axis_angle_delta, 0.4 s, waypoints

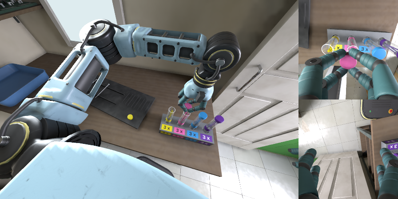R 327 -386 250, 0 0 -100, 0 100 0, 112, tips 19 -66 131, 19 66 131, -19 66 131, -19 -66 131. L 383 -15 226, -1 1 -100, 24 -97 -1, 4, tips 20 8 130, 19 -12 130, -19 -8 129, -19 8 129. Base. Head 26 53. Camera 119 30 564, 53 26 -80, 44 -90 0

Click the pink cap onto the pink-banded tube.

right position: 0.0 0.1 0.1; rotation: 0.26 -0.96 0.08 0.1
left position: 0.3 -1.2 -0.6; rotation: -0.30 -0.16 -0.94 2.2; gripper: 0.0; thumb: -0.1 -0.7 -0.3; index: 0.0 1.3 -0.6; middle: 0.0 1.1 -0.5; ring: 0.0 -1.1 -0.5
base: 0.0 0.0 0.0
